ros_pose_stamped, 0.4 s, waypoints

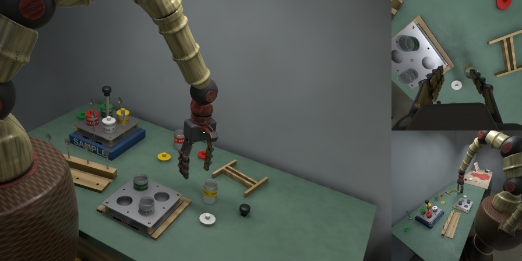R 568 -195 136, -1 1 -100, 93 -36 -1, 72. Base. Camera -297 -838 896, 69 52 -50, 64 -77 8
pose: {position: {x: 0.5683, y: -0.1950, z: 0.1361}, orientation: {x: -0.824, y: -0.567, z: 0.000, w: 0.004}}
gripper: {position: 0.0722}
base: {forward: 0.0000, left: 0.0000, turn_left: 0.000}

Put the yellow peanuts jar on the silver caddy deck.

pose: {position: {x: 0.6048, y: -0.2367, z: 0.1139}, orientation: {x: -0.824, y: -0.567, z: 0.000, w: 0.000}}
base: {forward: 0.0001, left: 0.0000, turn_left: 0.000}
